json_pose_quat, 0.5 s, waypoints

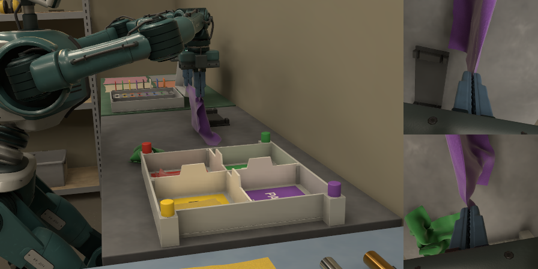R 478 -6 164, 0 2 -100, 100 1 0, 2. L 476 206 164, 0 0 -100, -100 0 0, 2. Base. Camera 232 -1376 401, 17 95 -25, 98 -19 -4
{"right": {"position": [0.478, -0.006, 0.164], "rotation": [0.006, -0.702, -0.712, -0.009], "gripper": 0.002}, "left": {"position": [0.476, 0.206, 0.164], "rotation": [0.000, -0.709, 0.706, 0.000], "gripper": 0.002}, "base": [0.000, 0.000, 0.000]}

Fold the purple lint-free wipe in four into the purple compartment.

{"right": {"position": [0.433, -0.008, 0.119], "rotation": [0.005, -0.699, -0.715, -0.005], "gripper": 0.003}, "left": {"position": [0.431, 0.206, 0.119], "rotation": [0.000, -0.709, 0.705, 0.003], "gripper": 0.003}}
